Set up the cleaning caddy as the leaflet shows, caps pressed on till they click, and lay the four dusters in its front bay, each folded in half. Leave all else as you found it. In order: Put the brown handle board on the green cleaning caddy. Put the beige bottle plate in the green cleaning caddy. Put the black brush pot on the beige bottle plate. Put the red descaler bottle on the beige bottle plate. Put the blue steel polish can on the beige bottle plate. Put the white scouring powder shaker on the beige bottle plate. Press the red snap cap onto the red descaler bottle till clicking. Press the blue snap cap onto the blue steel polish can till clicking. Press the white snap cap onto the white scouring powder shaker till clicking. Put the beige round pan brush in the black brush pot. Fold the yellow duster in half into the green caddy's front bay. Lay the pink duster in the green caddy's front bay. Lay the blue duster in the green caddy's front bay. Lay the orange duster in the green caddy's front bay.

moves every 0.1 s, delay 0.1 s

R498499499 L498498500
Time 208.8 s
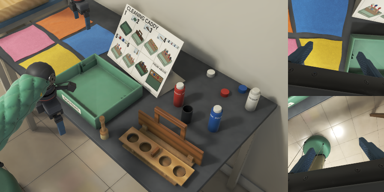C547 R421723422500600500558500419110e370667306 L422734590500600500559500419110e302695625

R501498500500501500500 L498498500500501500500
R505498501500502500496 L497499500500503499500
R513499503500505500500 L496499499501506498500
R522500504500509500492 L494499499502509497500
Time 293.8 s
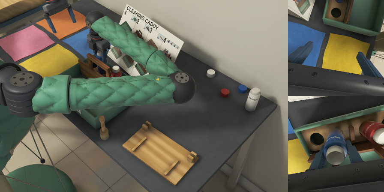C547 R447755543500600500571500429047e530710449 L402733580529592472431500427110e269712630

R499512499
R499510499
R499506500
R499503500
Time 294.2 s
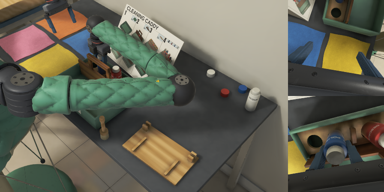C547 R447761543500600500571500429047e530713449 L402733580529592472431500427110e269712630

hold
hold
hold
R499499500
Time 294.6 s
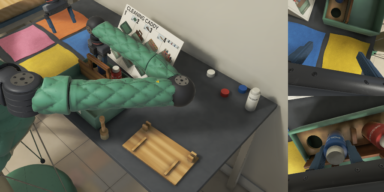C547 R447761543500600500571500429047e530713448 L402733580529592472431500427110e269712630

R499499500500500500511
hold
hold
hold
R498496499
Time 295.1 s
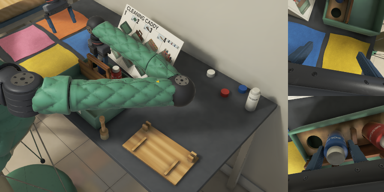C547 R447761543500600500571500429058e530713449 L402733580529592472431500427110e269712630

R498490499
R499482500e500490505
R499472500
R499466499
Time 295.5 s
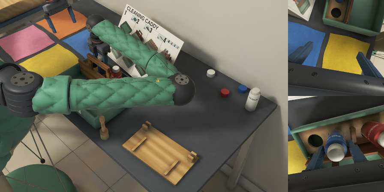C547 R447756543500600500571500429058e530709449 L402733580529592472431500427110e269712630

R498467499
R498476499
R499487500
hold
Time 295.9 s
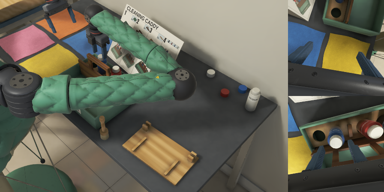C547 R447746543500600500571500429058e530705450 L402733580529592472431500427110e269712630

hold
R499499499
hold
hold
R499494500
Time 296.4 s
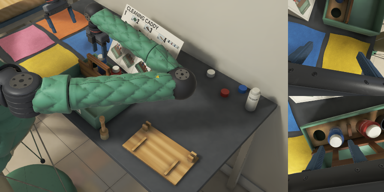C547 R447745543500600500571500429058e530705450 L402733580529592472431500427110e269712630

R500490499500500499503
R505485495
R512484489
R523489481
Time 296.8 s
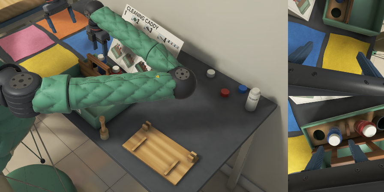C547 R450740541501600500571499429061e531703447 L402733580529591472431500427110e269712630

R532495474
R538498470e501501444
R541498468500500500503e498500441
R541498468e495499443
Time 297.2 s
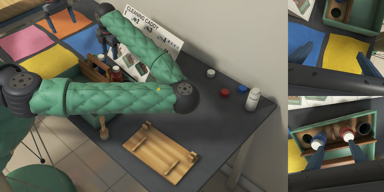C547 R463739531500600500571500429061e531703431 L402733580529592472431500427110e269712630

R540499469500500500504
R540498470
R539498470
R540498470
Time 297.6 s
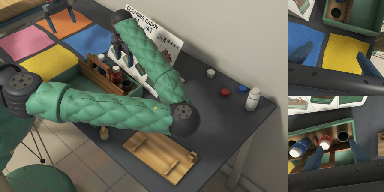C547 R480739518500600500571500430067e528703406 L402733580529592472431500427110e269712630

R541498470
R542499473
R544499475500499499503
R545498478
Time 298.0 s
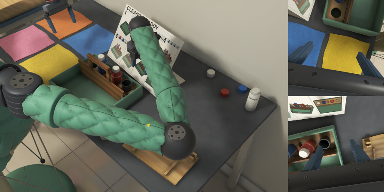C547 R500739506500600500571500430069e521702382 L402733580529592472431500427110e269712630

R546498480
R546499484
R548499486500499499500
R548499489500498499500
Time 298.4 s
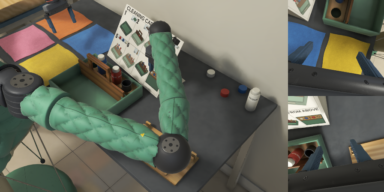C547 R517739499500600500572500430070e517702374 L402733580529592472431500427110e269712630

R549499491
R549499494500498500500
R550499496
R550499498500498499500
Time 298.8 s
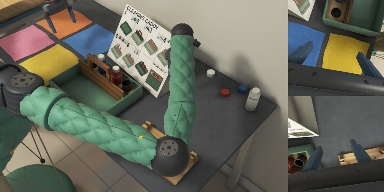C547 R540740495499600500574501433070e516701372 L402733580529592472431500427110e269712630

R550499499
R549499499500498499500
R550499499500498499500
R550499498500498499500
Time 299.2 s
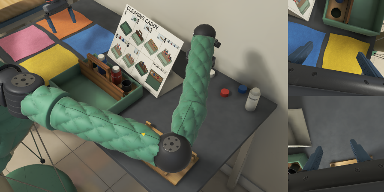C547 R559740495500600500575500434070e517702375 L402733580529592472431500427110e268712630

R550498498500498499500e510500523 Le505502501
R550498499500498499500
R550497499500498499500
R549500499
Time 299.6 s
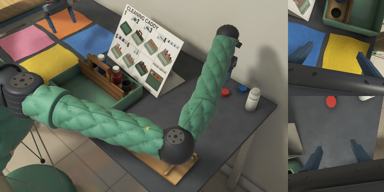C547 R583740494500600500577501437070e521702384 L402733580529592472431500427110e268712630

R550499499500498499500
R550499499
R549499499500498499500
R547500499e512500538
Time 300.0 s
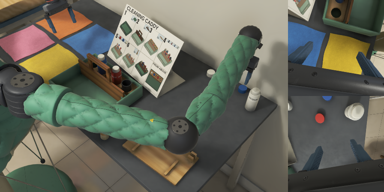C547 R604741493499600500579501439070e525703395 L402733580529592472431500427110e268712630

R546503499500498499500e512500540
R537508499e509501535
R526512499
R516510500
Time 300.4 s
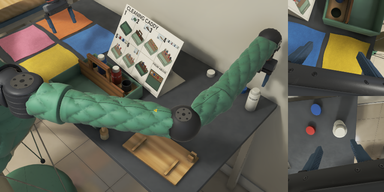C547 R620745492499600500580501440070e528703405 L402733580529592472431500427110e268712630

R509507500
hold
hold
hold
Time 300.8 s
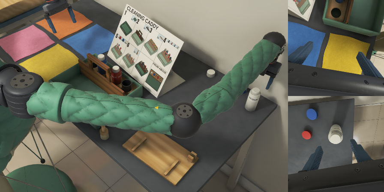C547 R623747492500600500580500440070e528704407 L402733580529592472431500427110e268712630

hold
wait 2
R499501500
R499506500
R499513500
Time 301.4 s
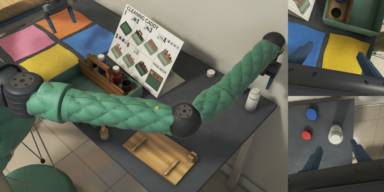C547 R623749493500600500580500440070e528704407 L402733580529592472431500427110e268712630

R499520500500500499497
R499526500
R499529500499500500500
R499528500
